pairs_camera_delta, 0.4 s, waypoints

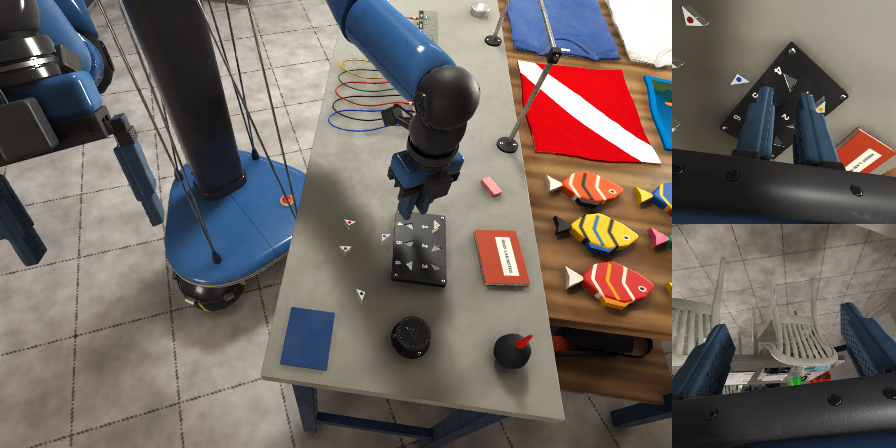R -215 3 366, 20 87 46, 92 -32 20, 94. L 128 -29 687, -3 56 83, 92 -31 24, 21. Camera 623, 3 -56 -83

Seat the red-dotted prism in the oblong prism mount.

R: position x=+0 y=+0 z=+0 rotation rx=+0.0 ry=+0.0 rz=+0.0 | L: position x=-77 y=-2 z=+0 rotation rx=+1.0 ry=-22.9 rz=-33.9
